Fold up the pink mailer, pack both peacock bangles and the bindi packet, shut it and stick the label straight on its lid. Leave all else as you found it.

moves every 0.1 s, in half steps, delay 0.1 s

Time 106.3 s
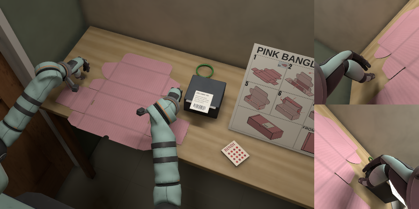C556 R504730405510597524536474590018t513524604i518555605m504554606e497716303 L421730441510597524464526410018t513476605i518445605m504445605e362717356

R503520499 L503520499
R503514499 L503514497
hold
hold
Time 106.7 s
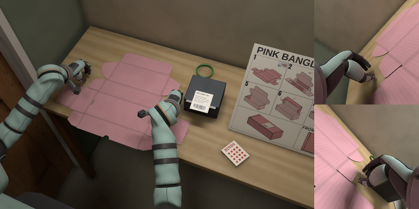C556 R505733405510597524536474590018t513524604i518555605m504554606e497716302 L422733441510597524464526410018t513476605i518445605m504445605e362718355

hold
R498496499
hold
hold
L499494497
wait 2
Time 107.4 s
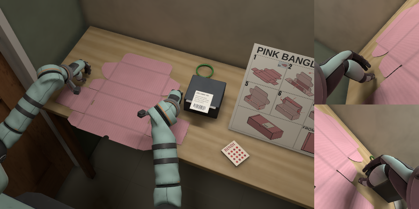C556 R505733406510597524536474590018t513524604i518555605m504554606e497716302 L422733441510597524464526410018t513476605i518445605m504445605e362718355

hold
R499500497 L498500499
R499504497 L498504499
R501508498 L501508498
R501508498 L501508498
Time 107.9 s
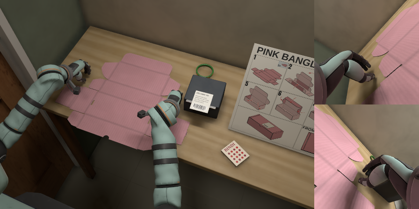C556 R505734406510597524536474590018t513524604i518555605m504554606e497716302 L421734441510597524464526410018t513476605i518445605m504445605e362718355

R501508498 L501508498
R499508497 L499508497
R500498500 L500498500
L500496500
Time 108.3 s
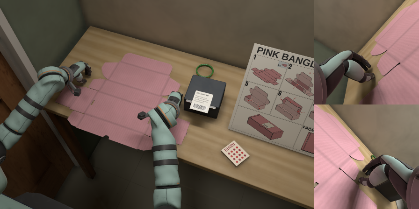C556 R504735405510597524536474590016t513526604i518555605m504554606e497717302 L421735440510597524464526410016t513474604i518445605m504445605e362718355

Rt500498501
hold
R499498496
hold
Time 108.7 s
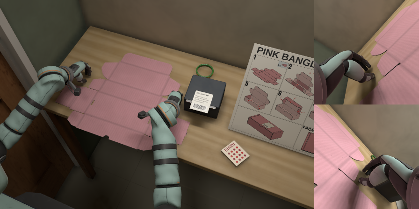C556 R505735406509597524536474590018t513525604i518555605m504554606e497716302 L421735441510597524464526410017t513475605i518445605m504445605e362718355

hold
R494498494 L503498492t499502500
R487498487t499497501 L504498482
R484498484 L504498476t500502500
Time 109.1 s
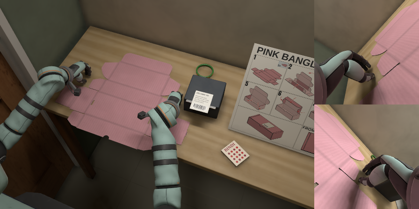C556 R504735405510597524536474590017t513525604i518555605m504554606e496717302 L422735440510597524464526410017t513475604i518445605m504445605e362718354

R482498484 L504498476500498500500
R483500475t500496500 L504498476
R484500459 L504498476
R491498451 L500498468
